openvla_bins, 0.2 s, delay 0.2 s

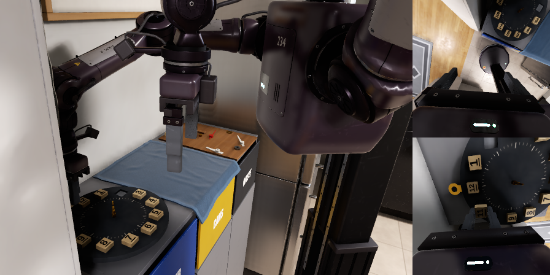R -338 147 764, -5 91 41, 89 22 -40, 27. L -36 13 491, -5 91 41, 15 -39 91, 110. Base. Camera 553, 5 -91 -40

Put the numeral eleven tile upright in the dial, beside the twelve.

127 131 131 128 127 127 39 128 128 129 128 128 128 255 128 128 128
